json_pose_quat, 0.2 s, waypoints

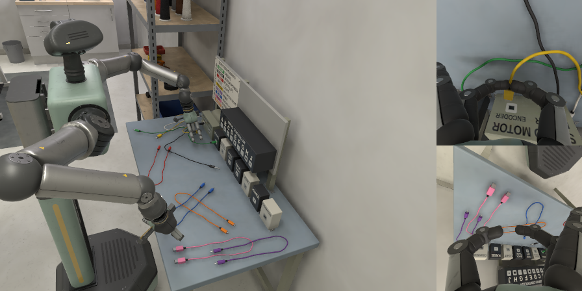R 264 -448 157, 28 26 -93, -52 85 8, 18, tips 0 -19 129, 23 100 131, 0 17 130, -23 100 131. L 601 268 44, 19 -14 -97, 12 99 -12, 0, tips 0 11 128, 23 -102 129, 0 -6 130, -23 -100 132. Base. Camera 99 -1102 1020, 36 73 -59, 92 -39 8
{"right": {"position": [0.264, -0.448, 0.157], "rotation": [0.172, -0.259, 0.946, 0.088], "gripper": 0.018, "thumb": [0.000, -0.019, 0.129], "index": [0.023, 0.100, 0.131], "middle": [0.000, 0.017, 0.130], "ring": [-0.023, 0.100, 0.131]}, "left": {"position": [0.601, 0.268, 0.044], "rotation": [0.099, 0.052, 0.992, -0.064], "gripper": 0.000, "thumb": [0.000, 0.011, 0.128], "index": [0.023, -0.102, 0.129], "middle": [0.000, -0.006, 0.130], "ring": [-0.023, -0.100, 0.132]}, "base": [0.000, 0.000, 0.000]}

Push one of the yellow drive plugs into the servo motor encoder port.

{"right": {"thumb": [0.000, -0.018, 0.129], "index": [0.023, 0.103, 0.128], "middle": [0.000, 0.017, 0.131], "ring": [-0.023, 0.103, 0.128]}, "left": {"position": [0.614, 0.268, 0.037], "rotation": [0.101, 0.004, 0.993, -0.059], "thumb": [0.000, -0.002, 0.120], "index": [0.023, -0.104, 0.128], "middle": [0.000, 0.013, 0.115], "ring": [-0.023, -0.104, 0.128]}}
